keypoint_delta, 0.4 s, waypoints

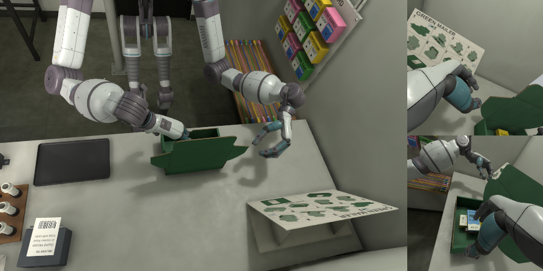R 13 858 484, 5 98 19, 98 -1 -21, 83, tips 21 2 153, 30 103 155, 6 108 154. L 352 816 445, -78 46 -41, -46 1 89, 24, tips 21 -36 153, 30 -80 154, 6 -80 154. Base. Camera 1005, 14 86 50, 99 -16 0

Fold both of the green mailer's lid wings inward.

R440491479565491538493490515t500515500i500482500m500482500 L500500500500500500500500500t500499500i500500500m500500500
